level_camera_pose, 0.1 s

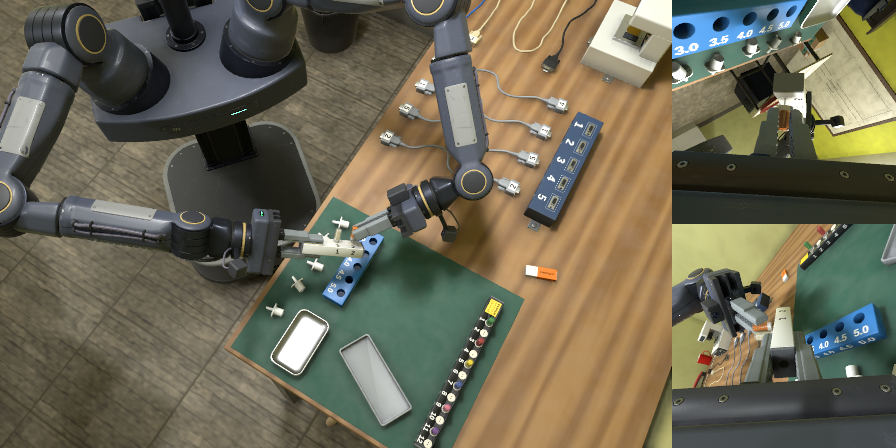R -54 960 389, 96 28 2, -21 76 -62, 19. L 29 957 417, -88 37 -28, -2 -63 -77, 10. Camera 1084, -2 91 41, 100 2 0
R486740347596528502479576438019 L507739354412537472498437423010

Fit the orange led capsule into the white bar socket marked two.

R486740347596527502480576438000 L507740354412537472498437423000
